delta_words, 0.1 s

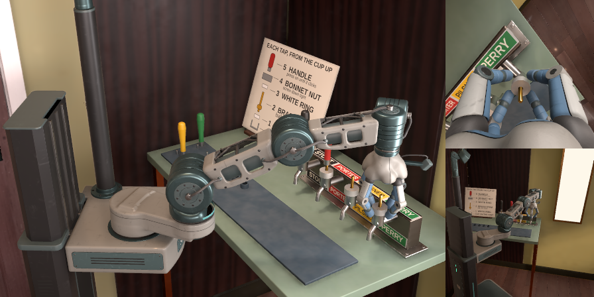R 381 881 1349, 0 100 0, -86 0 -51, 45, tips 0 -32 157, 32 0 157, 0 32 157, -31 0 157. Base. Camera 1011, -1 46 89, 100 2 0

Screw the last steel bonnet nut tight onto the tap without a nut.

R right 0 tipaway 0 close 1t500500500i499500500m500499500r501500500 B500500500
